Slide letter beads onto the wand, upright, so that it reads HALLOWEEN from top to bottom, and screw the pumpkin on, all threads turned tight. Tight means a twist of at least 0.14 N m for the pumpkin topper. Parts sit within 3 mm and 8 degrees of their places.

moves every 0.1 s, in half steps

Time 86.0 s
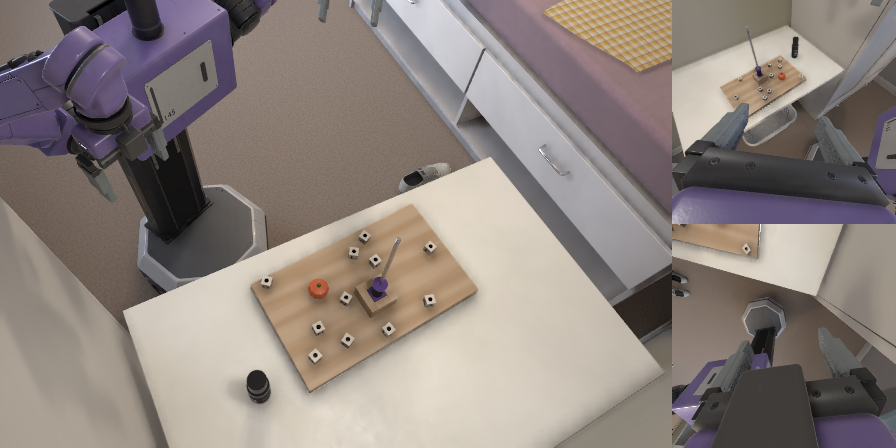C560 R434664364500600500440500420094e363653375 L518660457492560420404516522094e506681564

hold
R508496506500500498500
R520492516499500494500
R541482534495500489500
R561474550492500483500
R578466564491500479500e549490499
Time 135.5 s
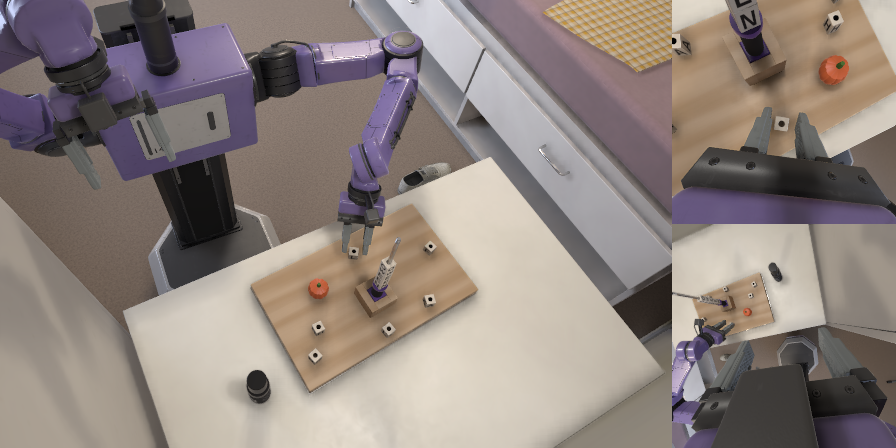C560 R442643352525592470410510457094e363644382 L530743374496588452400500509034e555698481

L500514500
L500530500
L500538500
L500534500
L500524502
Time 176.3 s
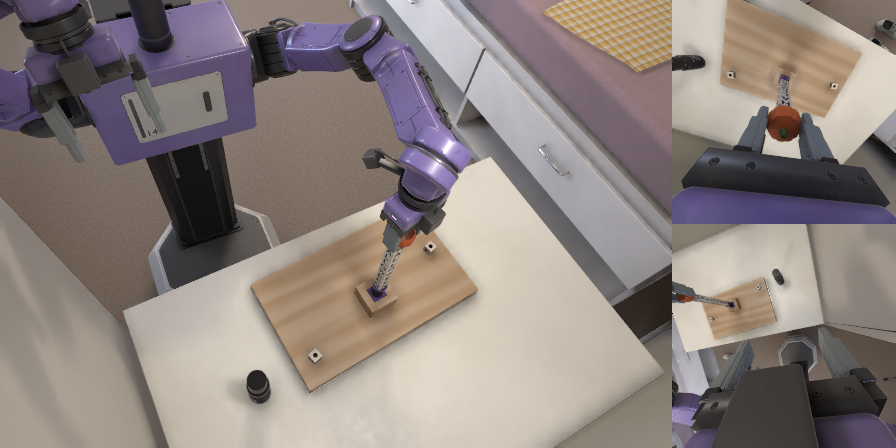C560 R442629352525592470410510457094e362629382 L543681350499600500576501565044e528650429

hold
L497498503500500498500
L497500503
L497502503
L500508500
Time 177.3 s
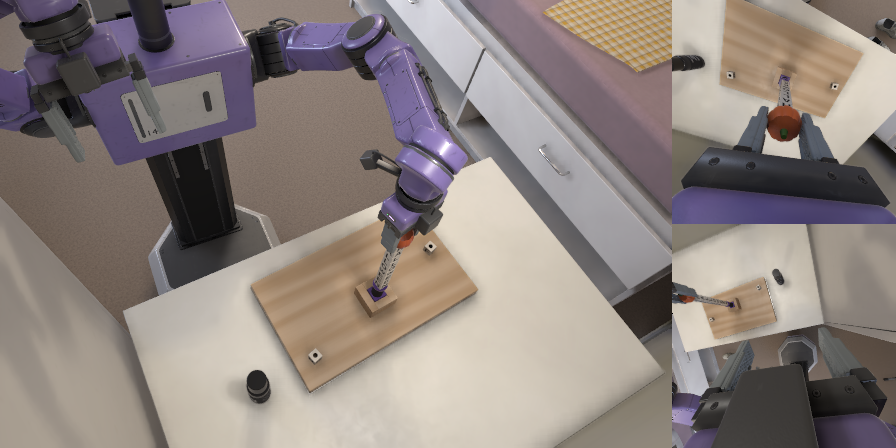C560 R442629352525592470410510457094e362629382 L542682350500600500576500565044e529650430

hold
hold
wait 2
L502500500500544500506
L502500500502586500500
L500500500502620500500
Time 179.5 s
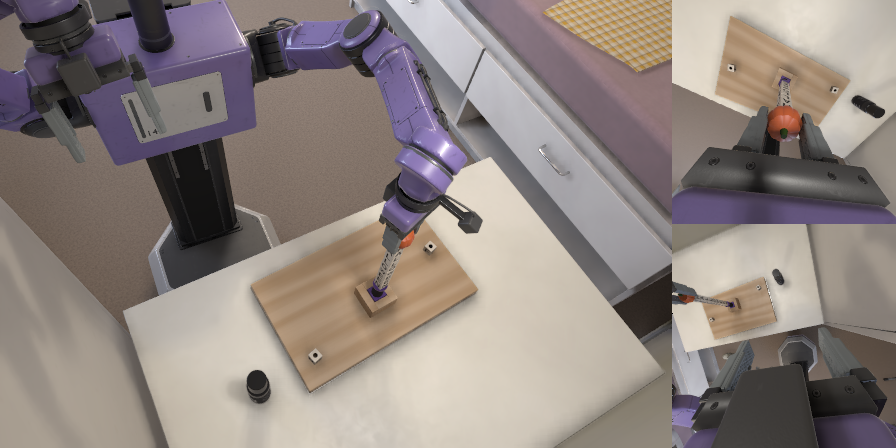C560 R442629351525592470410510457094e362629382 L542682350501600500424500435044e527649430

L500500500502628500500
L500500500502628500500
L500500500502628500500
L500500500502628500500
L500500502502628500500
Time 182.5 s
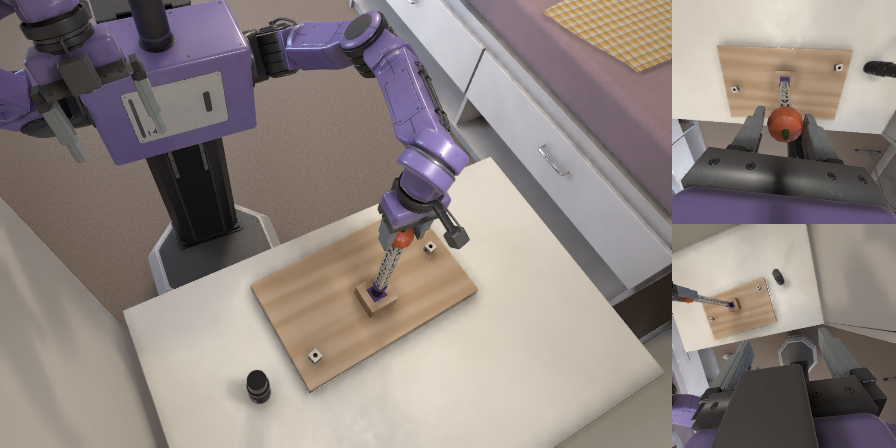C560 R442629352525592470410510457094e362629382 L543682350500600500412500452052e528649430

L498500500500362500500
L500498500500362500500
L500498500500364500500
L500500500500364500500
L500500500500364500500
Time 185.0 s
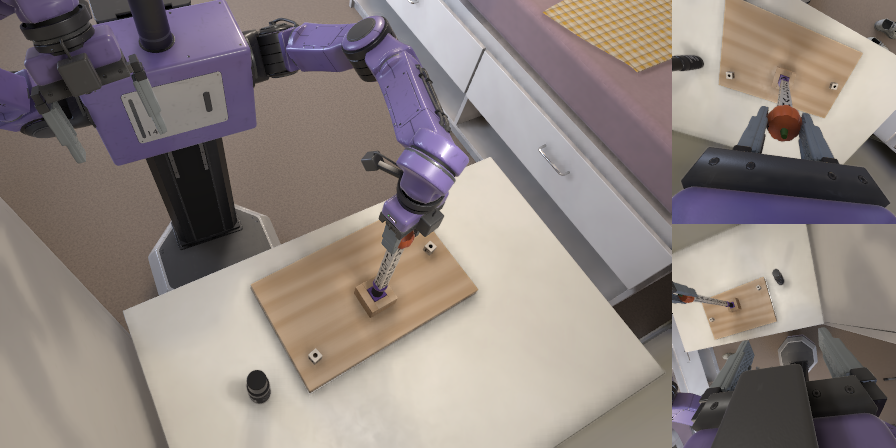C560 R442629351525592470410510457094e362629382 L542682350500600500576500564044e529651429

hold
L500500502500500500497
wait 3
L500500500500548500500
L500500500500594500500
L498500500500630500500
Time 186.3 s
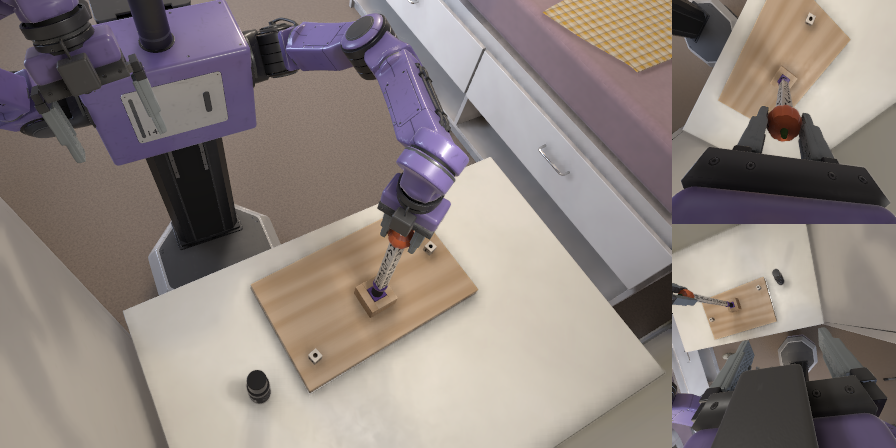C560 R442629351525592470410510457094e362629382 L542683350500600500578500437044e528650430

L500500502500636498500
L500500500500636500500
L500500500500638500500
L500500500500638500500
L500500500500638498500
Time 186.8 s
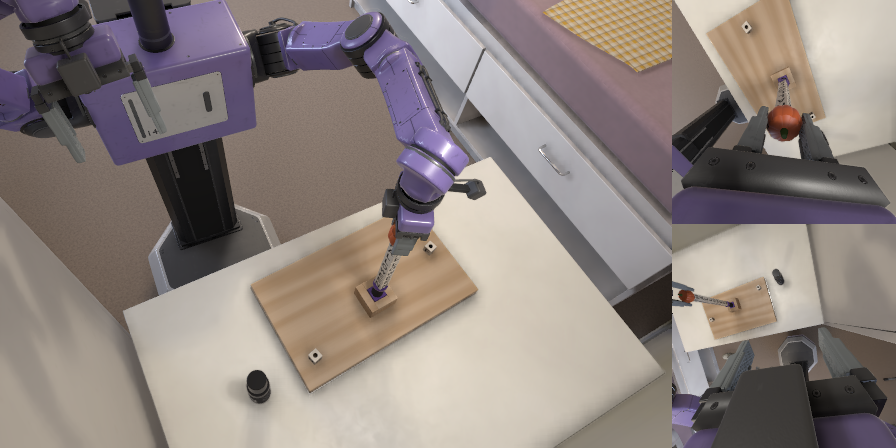C560 R442629351525592470410510457094e362629382 L542683350499600500485500401044e528649430

L500500500500638498500
L500500500500638498500
L500500500502636500500
L502500500502636500500
L502500500500636498500
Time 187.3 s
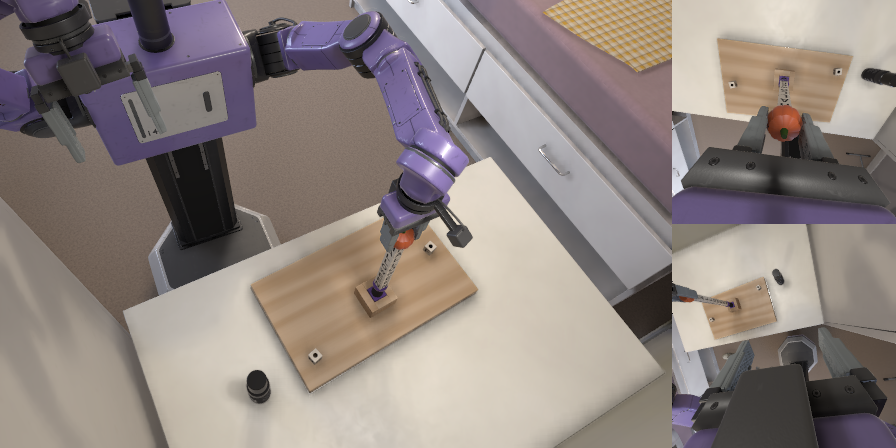C560 R442629351525592470410510457094e362629382 L542683350499600500407499463044e527649430

L502500502500638498500
L500500502500638498500
L502500502500638498500
L500500500500638498500
L500500500500638498500
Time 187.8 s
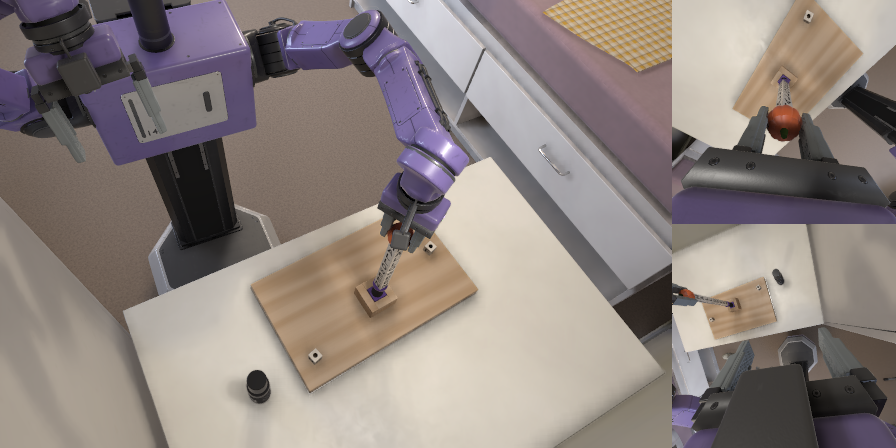C560 R442629352525592470410510457094e362629382 L542683350499600500422500562044e527649430

L500500498500638498500
L502500498500636498500
L502500500500636500500
L500500500500636500500
L500500500500630500508
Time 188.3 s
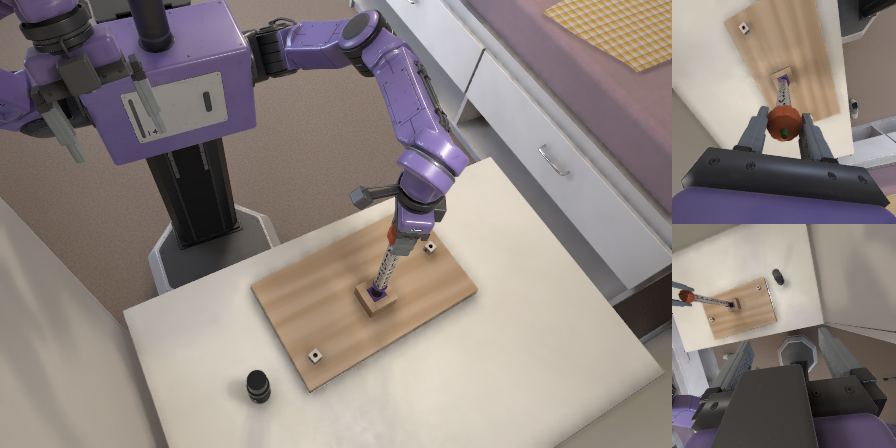C560 R442629351525592470410510457094e362629382 L542683350500600500514500599044e527648430

L500500500500592498500
hold
L500498500500512500500
L500498500500494500500
L500500500500454500500
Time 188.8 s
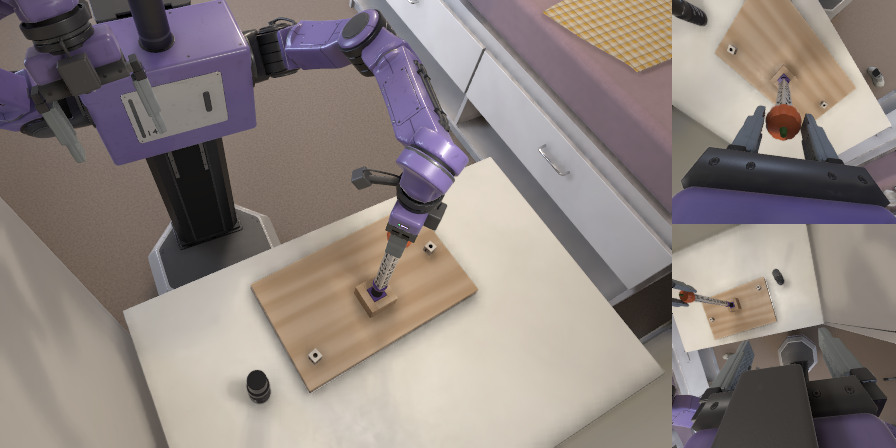C560 R442629352525592470410510457094e362629382 L543683350500600500541500591052e527648430

L500500500500408500500
L500500500500374500500
L498500500500364500500
L498500500500364500500
L500500500498364500500
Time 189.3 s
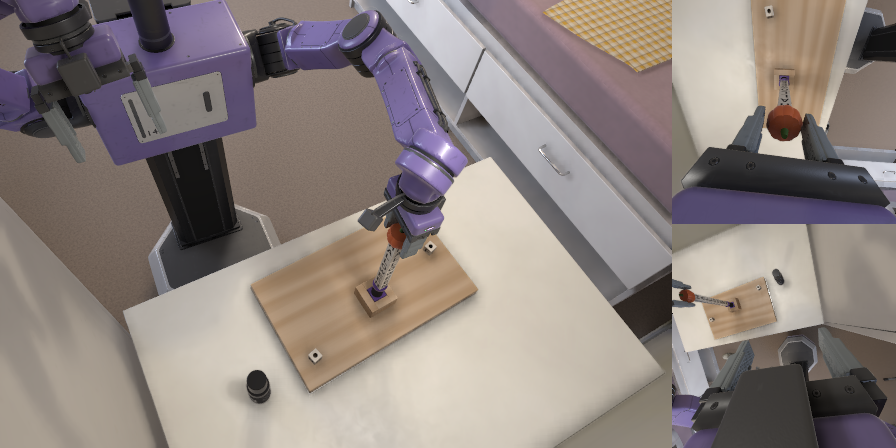C560 R442629352525592470410510457094e362629382 L542683350500600500451500587052e527649430

L500500500498362500500
L500500500498362500500
L500500500500362500500
L500498500500362500500
L500498500500362500500
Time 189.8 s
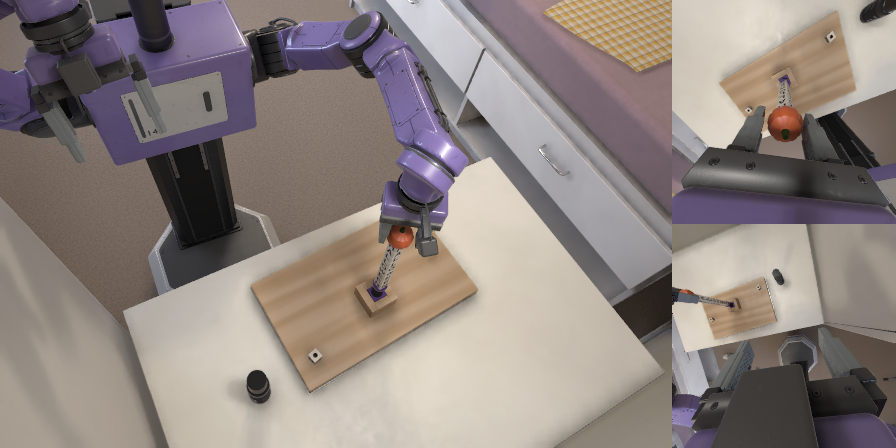C560 R442629352525592470410510457094e362629382 L542683350500600500400500501052e527649430

L500498500500362500500
L500500502500364500500
L500500502500364500500
L500500500500364500500
L500500500500362500500e497498503
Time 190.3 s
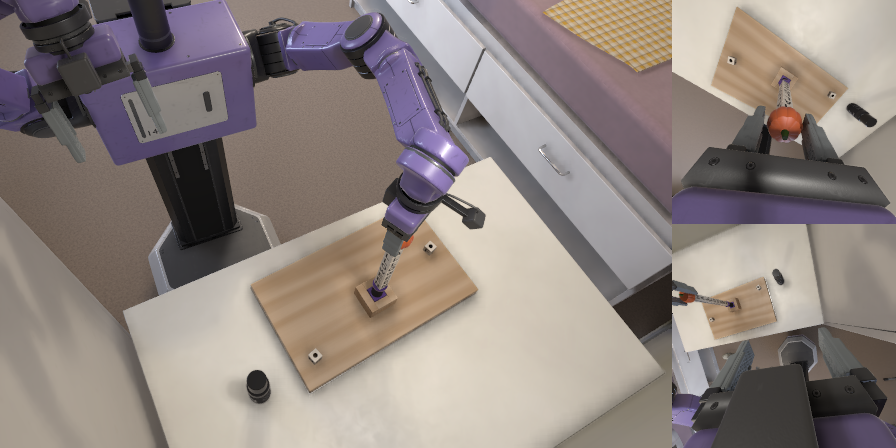C560 R442629352525592470410510457094e362629382 L543683350500600500449500414052e528650430

L500500500500362500500
L498500500500362500500
L498500500500362500500
L500500500500362500500
L500500500500362500500
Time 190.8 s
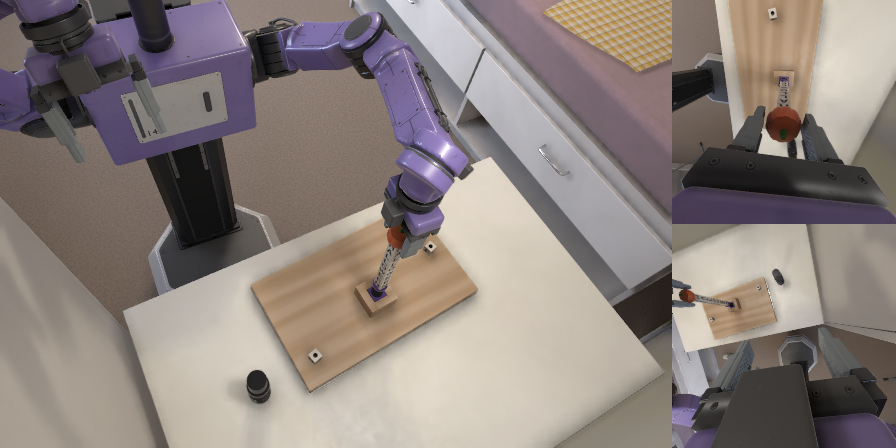C560 R442629352525592470410510457094e362629382 L542683350500600500549500413052e528649430

L500500500500364500500
L500500500500364500500
L500500502500364500500
L500500502500362500500
L500500500500362500500
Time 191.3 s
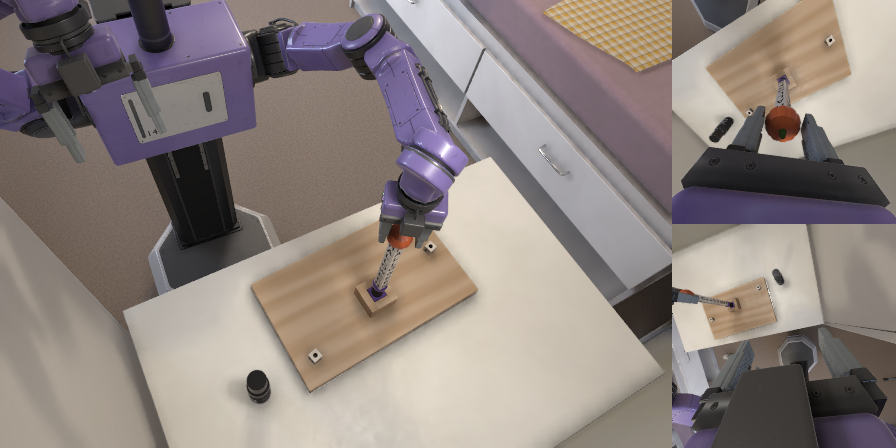C560 R442629352525592470410510457094e362629382 L542683350500600500600500498052e528650430

L500500500500362500500
L500500500498370500500
L500500500500408500500
hold
L498498500500488500500
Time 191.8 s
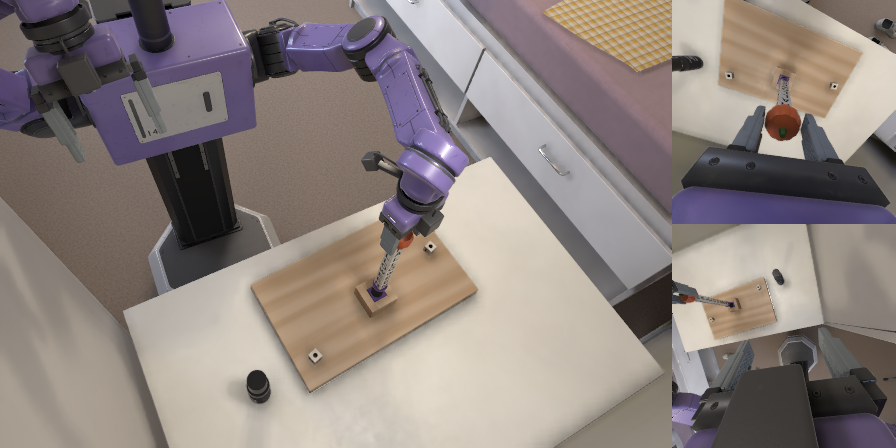C560 R442629352525592470410510457094e362629382 L543683350500600500576500565052e529651430

L498500500500500500497
hold
L500500500500500500497
hold
L500500500500500500497
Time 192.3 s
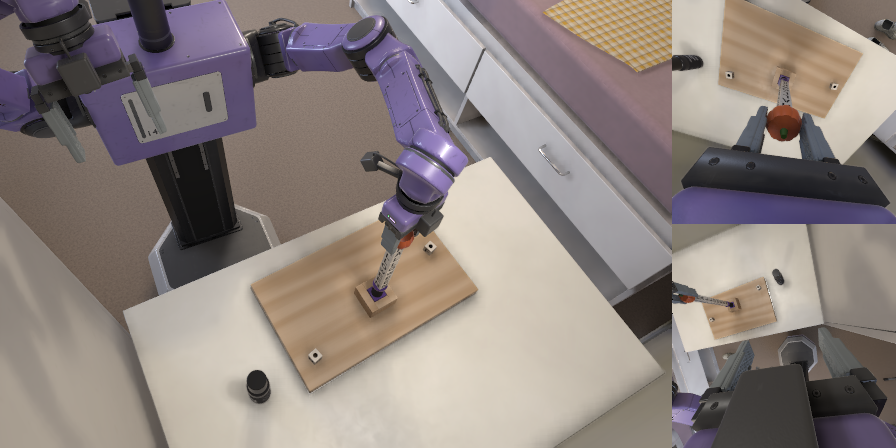C560 R442629352525592470410510457094e362629382 L542683350500600500576500565045e529651430

hold
L500500500500500500497
hold
hold
L500500500500500500497
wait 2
L500500500500544500500
L500500500500588500500
L500500500500622500500
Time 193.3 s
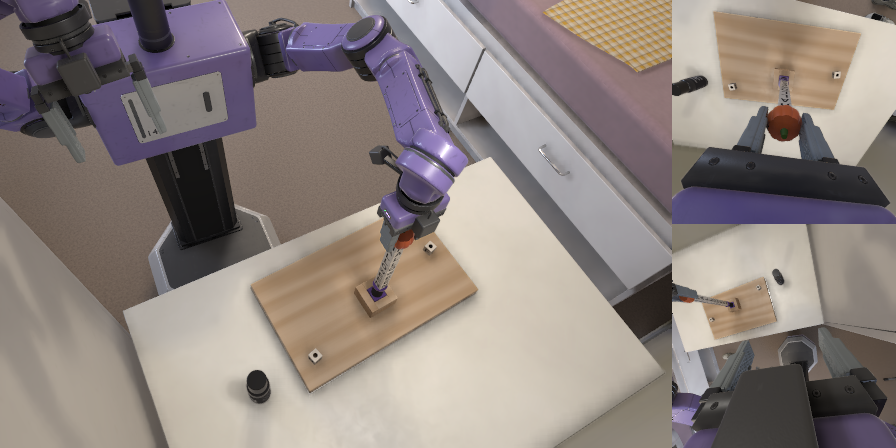C560 R442629352525592470410510457094e362629382 L542683350500600500592500538044e529651430

L500500502500626500500
L500500502500628500500
L500500502500628500500
L500500500500628500500
L500500500500628500500
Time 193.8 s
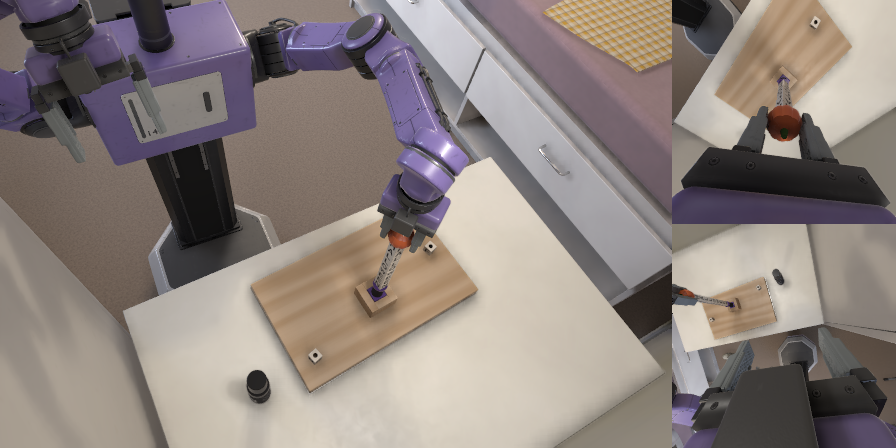C560 R442629352525592470410510457094e362629382 L542683350500600500584500445044e529650430

L500500500500628500500
L500500500500628498500
L500500500502628498500
L500500500502628498500
L500500500502628500500
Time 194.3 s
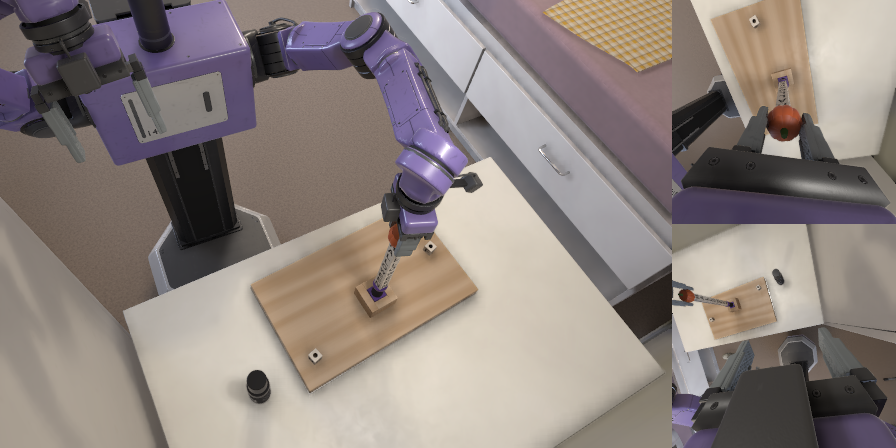C560 R442629352525592470410510457094e362629382 L542683350500600500501500400044e528650430

L500500502500628500500
L500500502500630500500
L500500502500630500500
L500500502502628500500
L500500502502628498500
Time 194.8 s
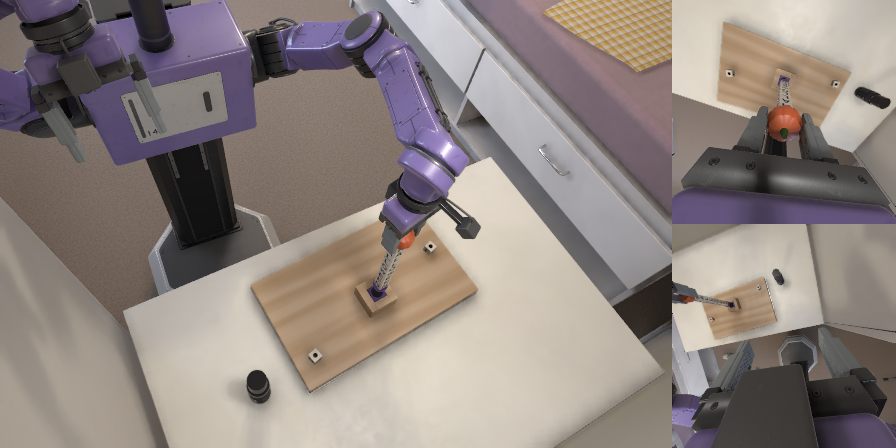C560 R442629352525592470410510457094e362629382 L542683350499600500418499443044e528649430

L500500500502628498500
L500500500500628498500
L502500502500628498500
L502500502500628498500
L502500500500628498500
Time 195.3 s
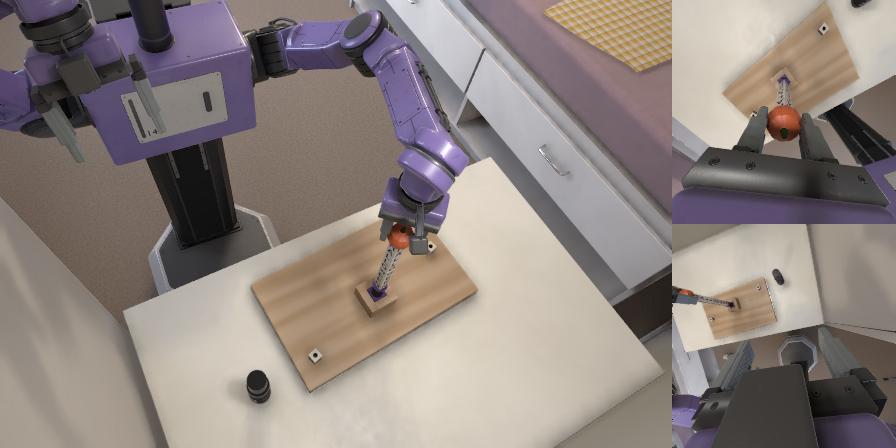C560 R442629352525592470410510457094e362629382 L542683350499600500407499536044e528649430

L500500500500628498500
L500500498500628498500
L500500500500630498500
L502500500500628498500
L502500500500628498500
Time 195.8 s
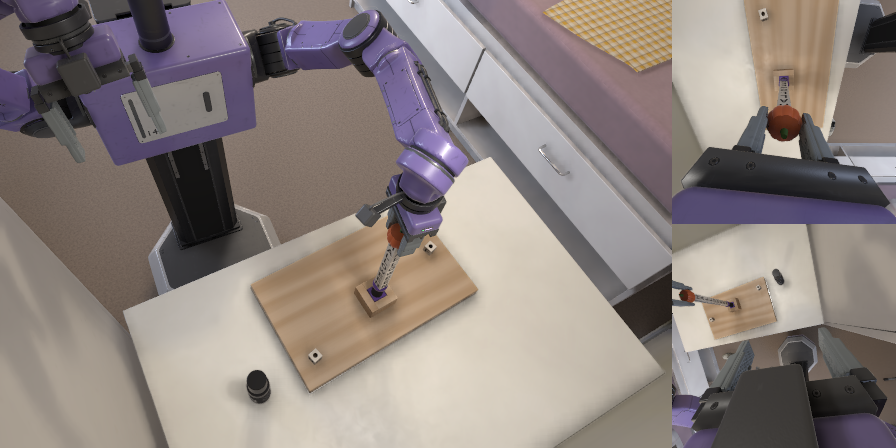C560 R442629352525592470410510457094e362629382 L542683350500600500478500598044e527649430

L500500500500628498500
L500500500500622500507
L500500500500586500500
hold
hold
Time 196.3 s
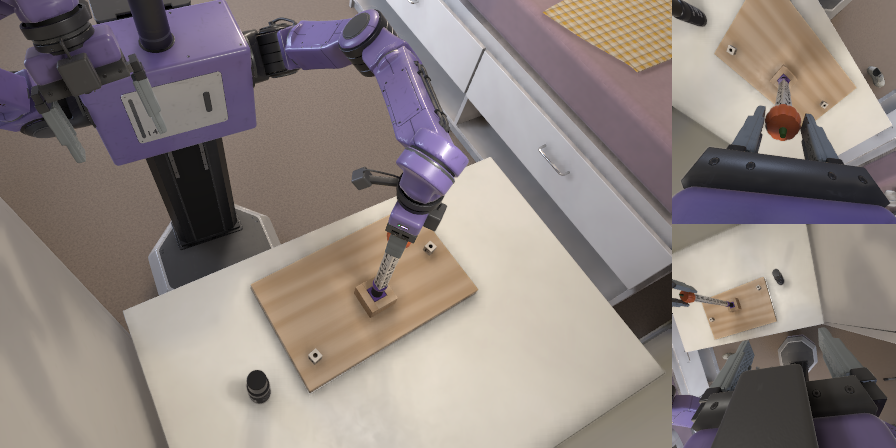C560 R442629352525592470410510457094e362629382 L543683350500600500543500590051e527648430

L498498500500494500500
L498498500500454500500
L500498500500408500500
L500500500500374500500
L500500500500364500500
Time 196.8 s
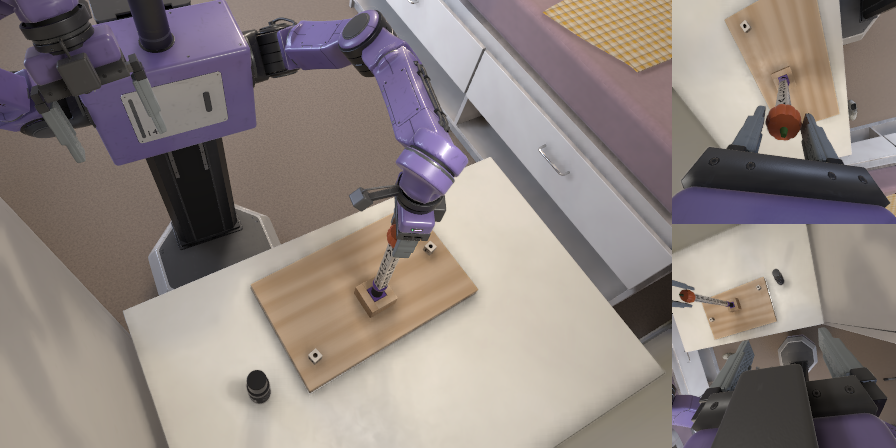C560 R442629352525592470410510457094e362629382 L542683350500600500491500600051e527649430

L500500500500364500500
L500500500500362500500
L500500500500362500500
L500500500498362500500
L500500500498364500500
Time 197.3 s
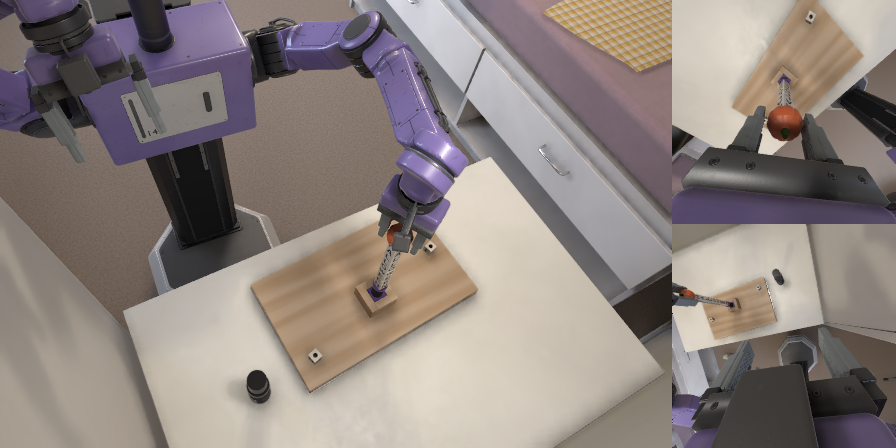C560 R442629351525592470410510457094e362629382 L542683350500600500409500542051e527649430

L500500500500364500500
L500500500500362500500
L500500500500362500500
L500500500500362500500
L500500502500364500500
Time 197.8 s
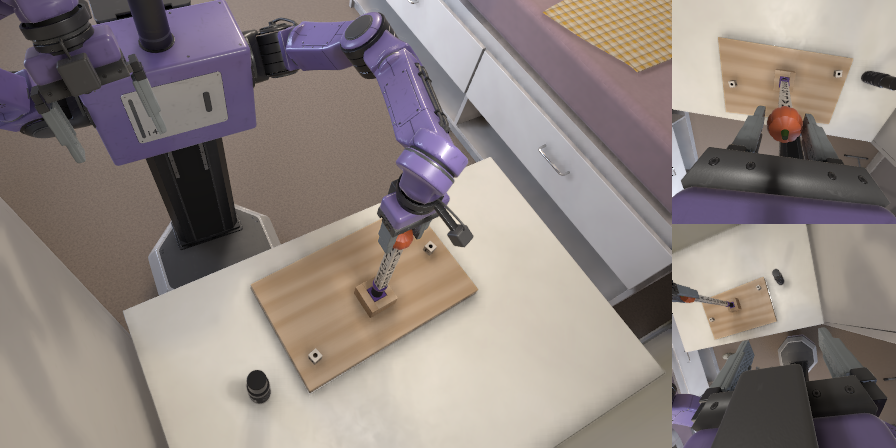C560 R442629351525592470410510457094e362629382 L542683350500600500418500443051e528650430

L500500502500362500500
L500500500500362500500e498496500
L500500500500362500500
L500498500500364500500
L498498500500364500500
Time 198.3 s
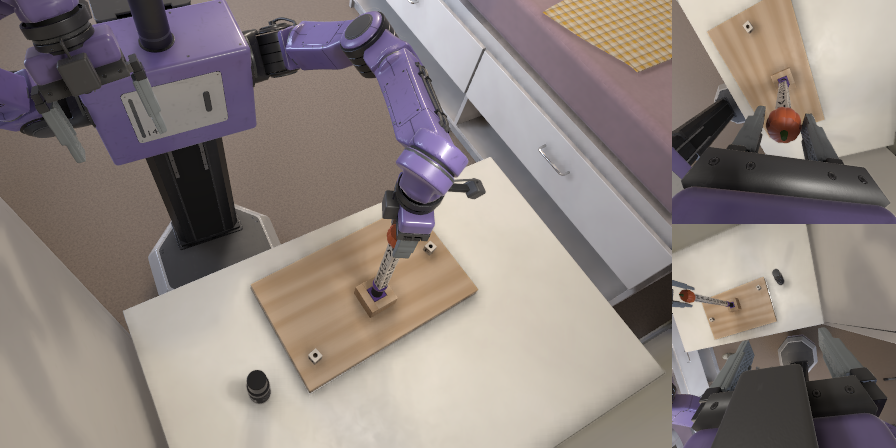C560 R442629352525592470410510457094e362628382 L543683350500600500508500400051e528649430

L498500500500362500500
L500500500500362500500
L500500500500362500500
L500500500500362500500
L498500500500362500500
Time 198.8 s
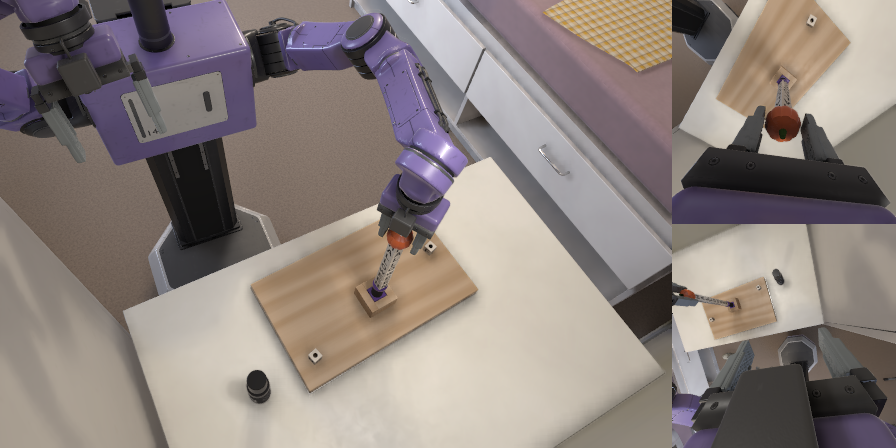C560 R442629352525592470410510457094e362628382 L542683350500600500591500458051e528650430

L500500502500362500500
L500500502498364500500
L500500500498364500500
L500500500498370500500
L500500500500408502500
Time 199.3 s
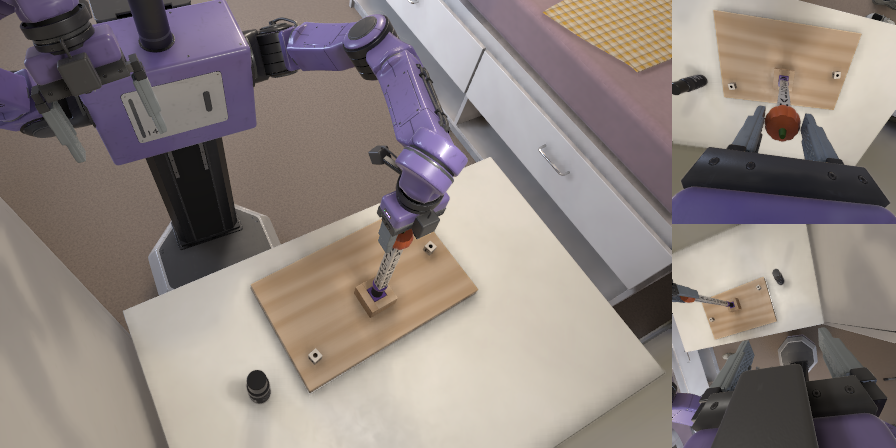C560 R442629352525592470410510457094e362628382 L543683350500600500583500555051e529651430

hold
L498500500500488500500
L498500500500500500497
hold
L500498500500500500497
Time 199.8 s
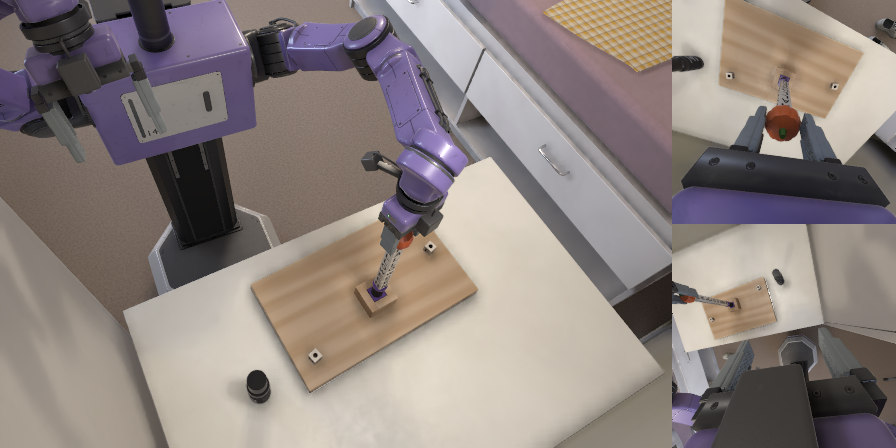C560 R442629352525592470410510457094e362628382 L542683350500600500577500564045e529651430

hold
L500500500500500500497
L500500500
L500500500500500500497
hold
L500500500500500500497
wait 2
L500500500500542500500
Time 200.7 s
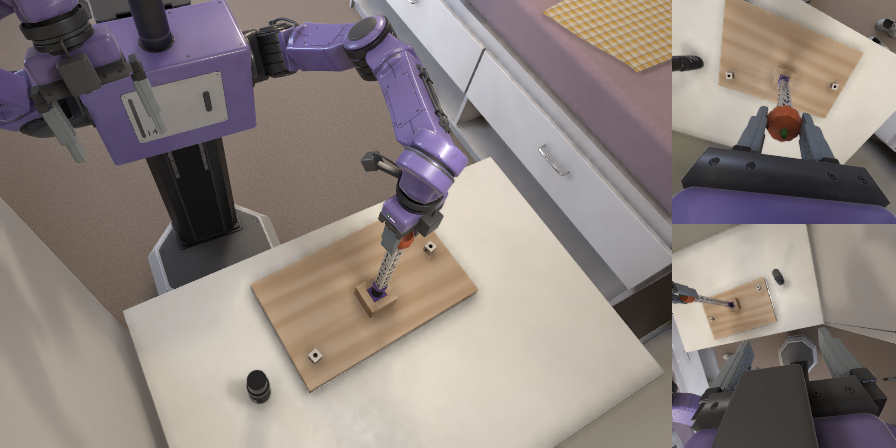C560 R442629352525592470410510457094e362628382 L542683350500600500577500564045e529651430

L500500500500586500500
L500500500500620500500
L500500500500626500500
L500500500500626500500
L500500500500626500500
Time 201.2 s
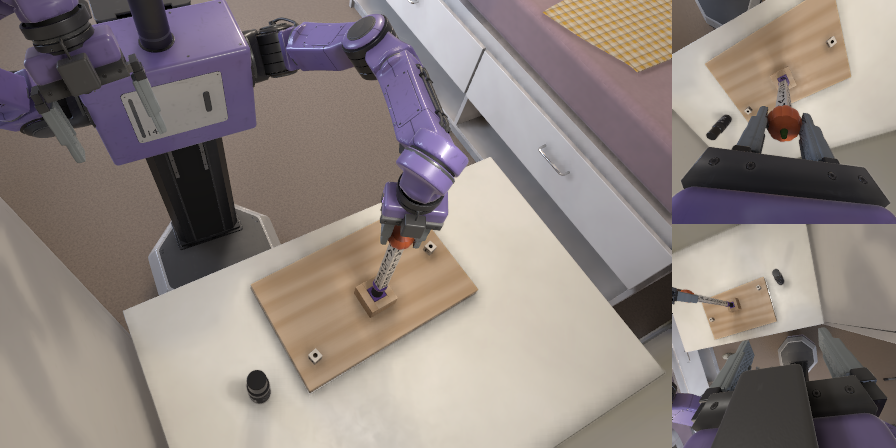C560 R442629352525592470410510457094e362628382 L542683350500600500598500482045e529650430

L500500502500626500500
L500500502500626498500
L500500502500626498500
L500500500502626498500
L500500500502626500500
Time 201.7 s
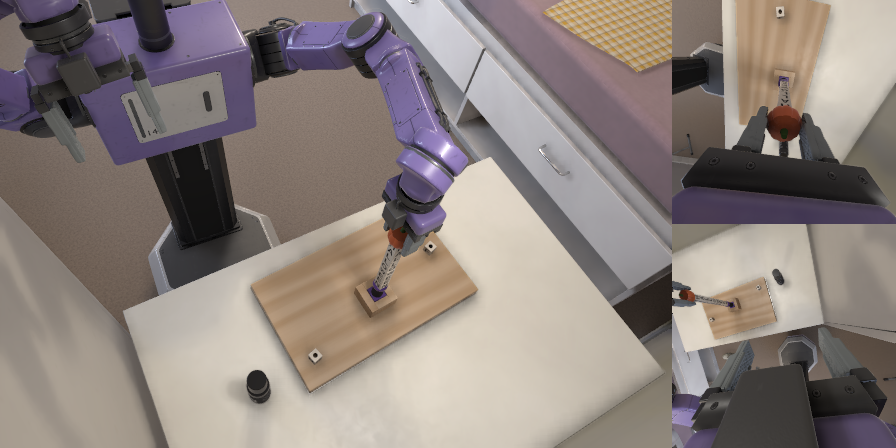C560 R442629352525592470410510457094e362628382 L542683350500600500542500409045e529650430

L500500500502626500500
L500500500500626500500
L500500502500626500500
L500500502500626500500
L500500502500626500500
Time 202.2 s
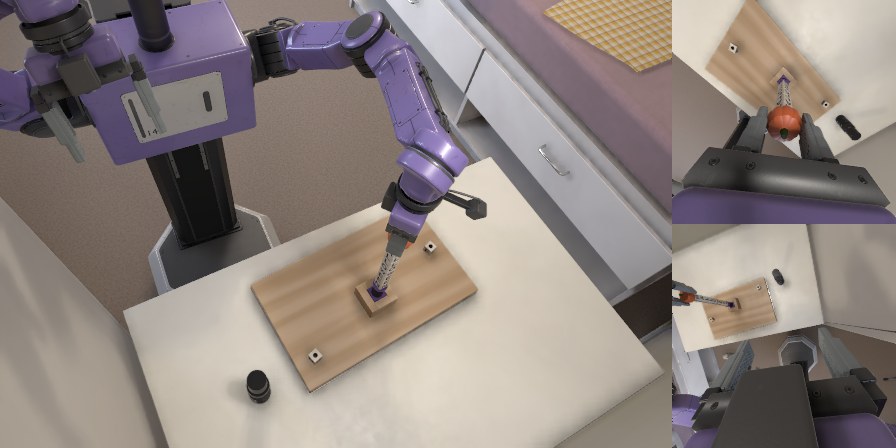C560 R442629352525592470410510457094e362628382 L542683350499600499449499414045e528649430

L500500500502626498500
L500500500502626498500
L500500500502626498500
L500500502502626500500
L502500502500626498500
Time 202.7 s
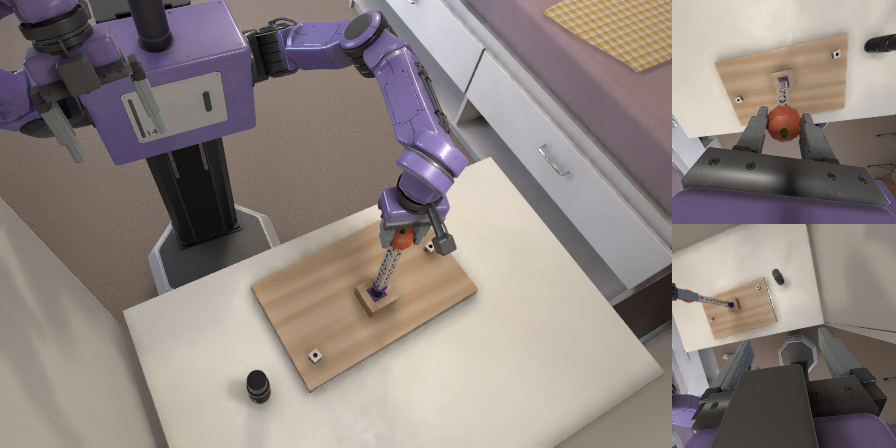C560 R442629351525592470410510457094e362628382 L542683350499600500400499492045e528649430

L502500502500626498500
L500500502500626498500
L500500500502622498500
L500500500502606498500
L502500500500588498500
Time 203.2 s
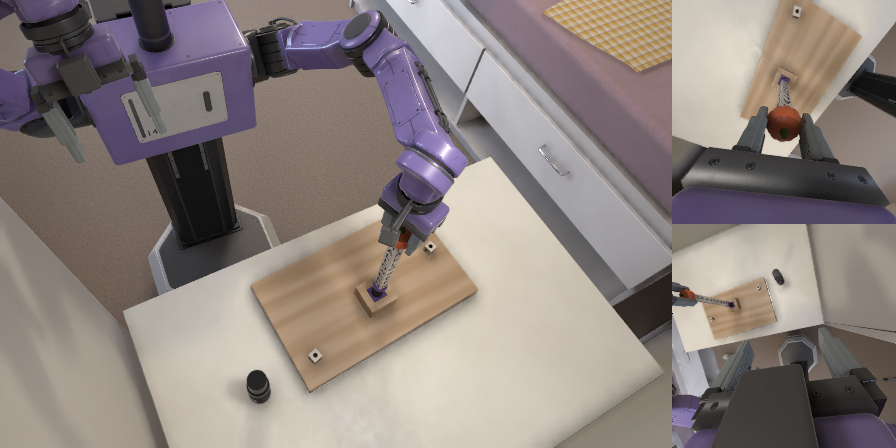C560 R442629351525592470410510457094e362628382 L542683350500600500432499573045e527649430

L500500500500574498500
L500500500500570500500
L500500500500570500500
L502500500500568500500
L500500500500568498500
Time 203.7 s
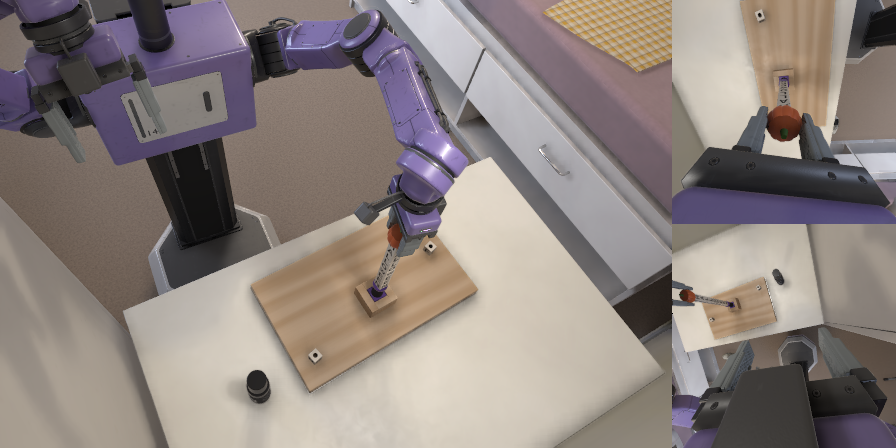C560 R442629351525592470410510457094e362628382 L542683350500600500479500598045e527649430

L500500500500568500500
L500500500500570500500
L500500500500568500500
L500500500500568500500
L500500500500564500507
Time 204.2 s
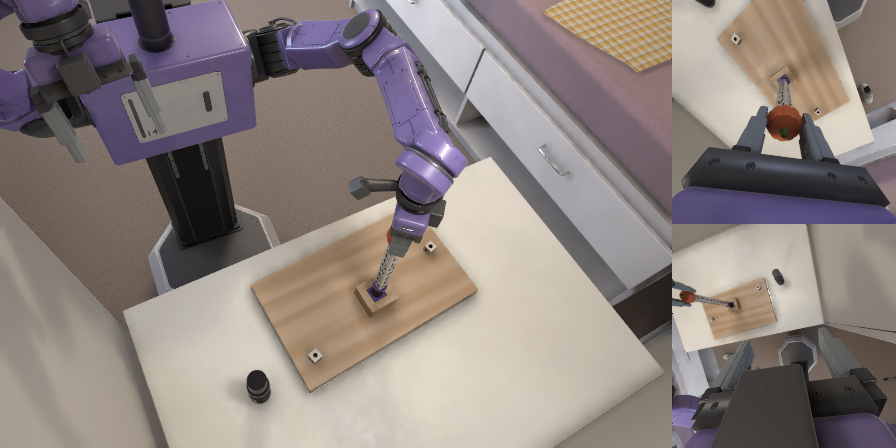C560 R442629351525592470410510457094e362628382 L542683350500600500530500595045e527648430

L500500500500546500500
L500500500500484500500
hold
hold
hold
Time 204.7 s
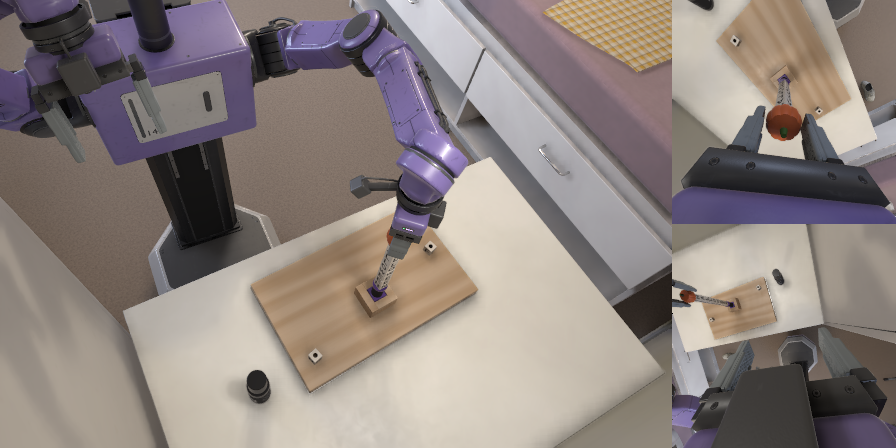C560 R442629352525592470410510457094e362628382 L542683350500600500528500596052e527649430

hold
hold
L500500502500494500500
L500500502500456500500
L500498500500412500500
L498498500500380500500
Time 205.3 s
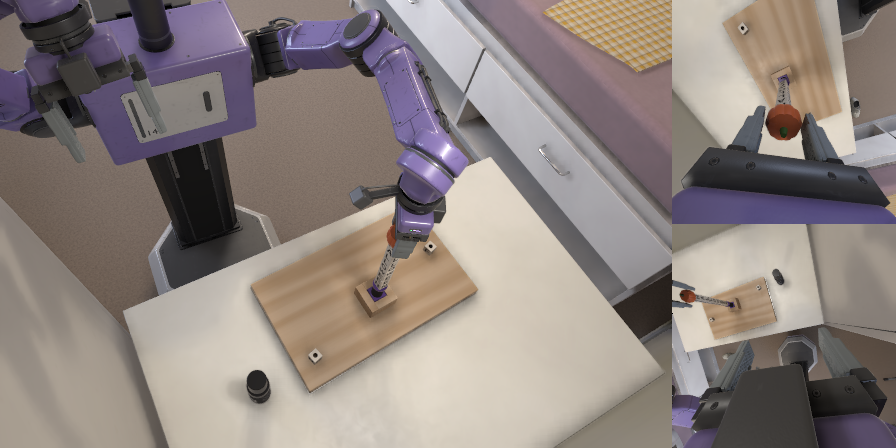C560 R442629352525592470410510457094e362628382 L543683350500600500496500600052e527649430

L498500500500378500500
L500500500500414500500
L500500500500456500500
hold
L500500500500498500497
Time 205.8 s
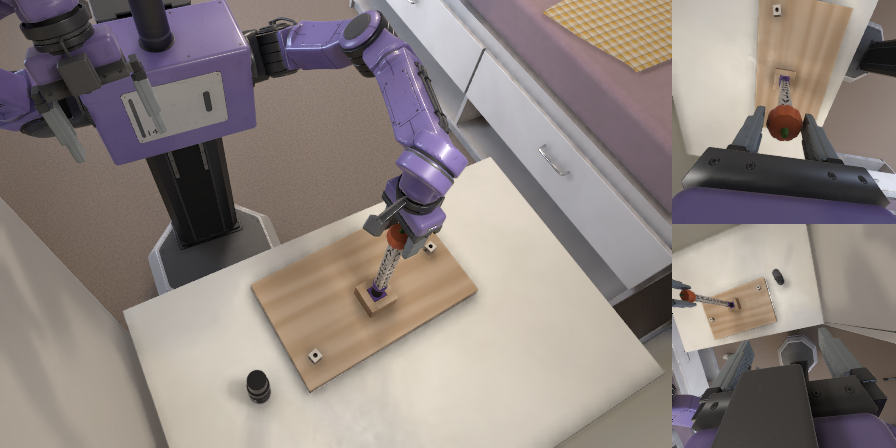C560 R442629352525592470410510457094e362628382 L542683350500600500450500587052e527649430

hold
L500500500500500500497
hold
L500500500500502500497
hold
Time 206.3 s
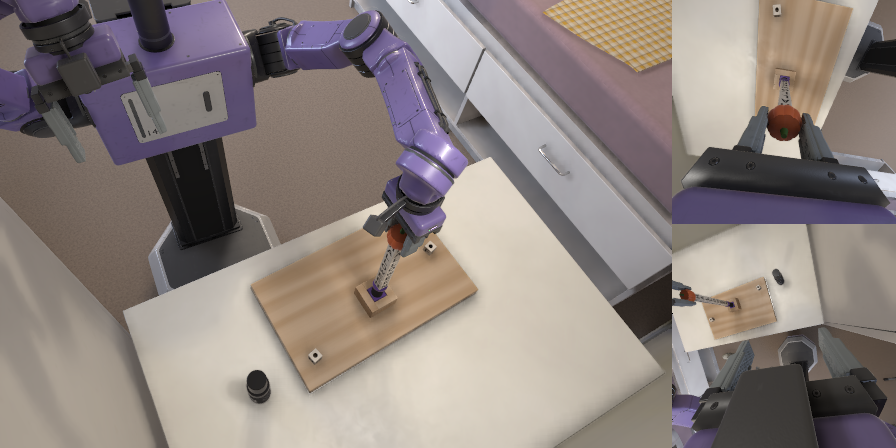C560 R442629352525592470410510457094e362628382 L542683350500600500450500587044e527649430

L500500500500500500497
hold
L500500500500504500500
L500500500500522500497
L500500500500540500500
L500500500500546500500
L500500500500540500500
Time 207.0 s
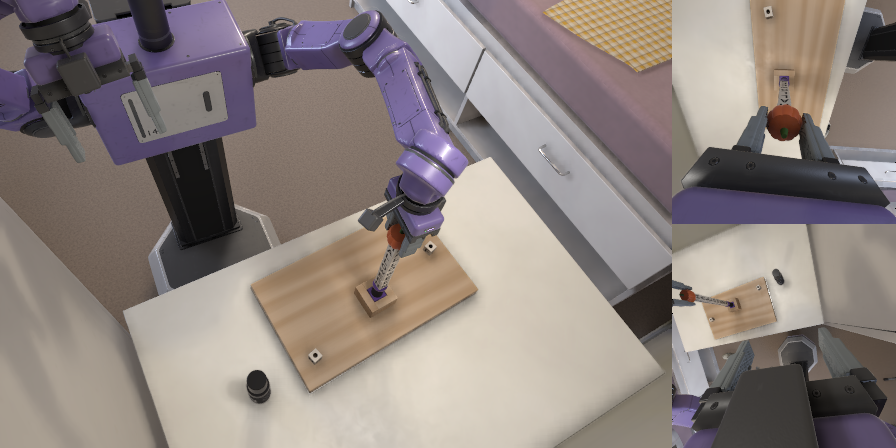C560 R442629352525592470410510457094e362628382 L542683350500600500465500594045e527649430

L500500500500526500506
hold
hold
hold
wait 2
L500500500500502500515
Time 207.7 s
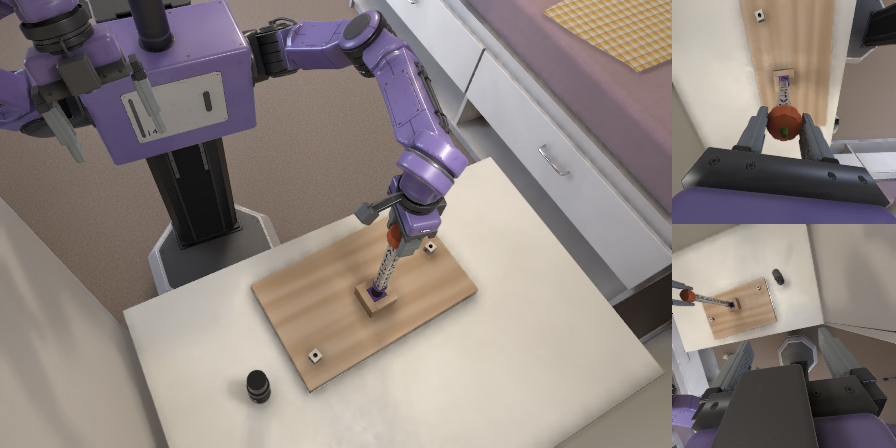C560 R442629352525592470410510457094e362628382 L542683350500600500475500597045e527649430

hold
hold
hold
L498488502500498500500
L498468502500490500500
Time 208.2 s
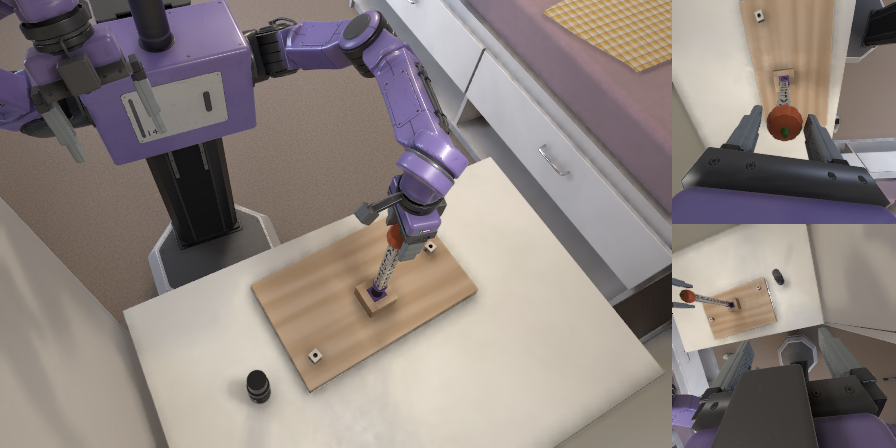C560 R442629351525592470410510457094e362628382 L542683350500600500475500597060e527649430

L497446505500482500500
L494434510500474500500
L487438524500470500500
L478454546500468500500
L468472567500470500500
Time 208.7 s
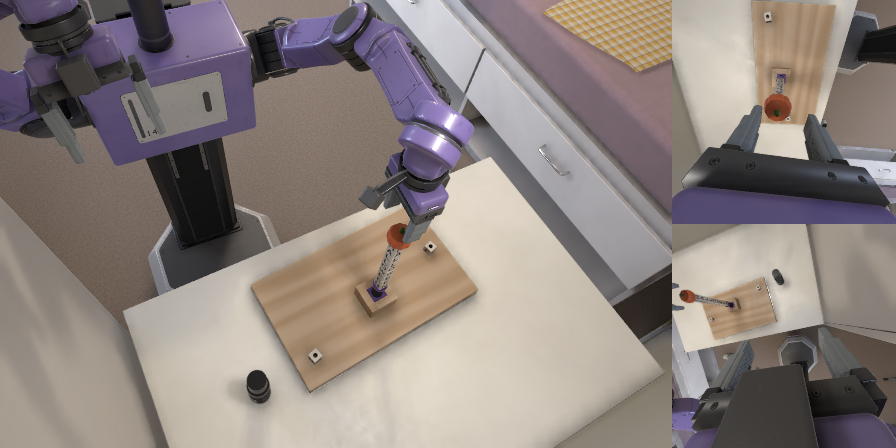C560 R442629351525592470410510457094e362628382 L540671354500600500458500591060e523644431

L463482580500470500500
L466488576500474500500
L474492557500480500500
L483496533500488500500
L491498512
